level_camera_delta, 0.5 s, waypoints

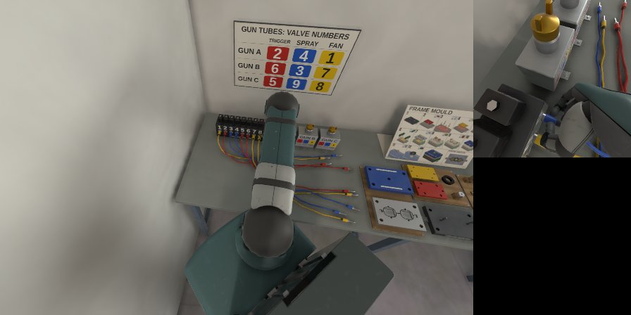R 162 909 766, -49 70 53, 75 64 -15, 5, tips 16 32 106, 18 61 108, 7 45 63. Base. Head -37 55. Camera 953, 0 82 57, 100 0 0

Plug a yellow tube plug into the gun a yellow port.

R493448431499470488508t501495500i500505499m500499510 B500500500
